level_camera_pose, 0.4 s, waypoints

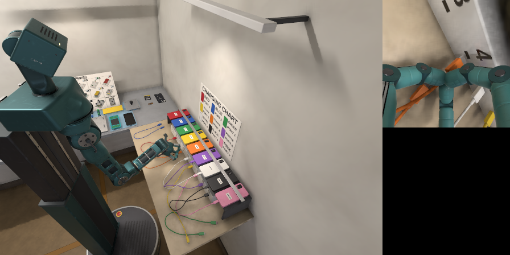R -61 983 837, 59 74 32, 75 -34 -57, 0, tips 0 -9 136, 5 3 135, -8 5 136. Base. Camera 1016, 2 67 75, 100 -3 0
R485746459559574532575466443000t500500500i500500500m500500500 B500500500

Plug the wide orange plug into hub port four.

R485746460559574532575466443003t500515488i484491485m520489481
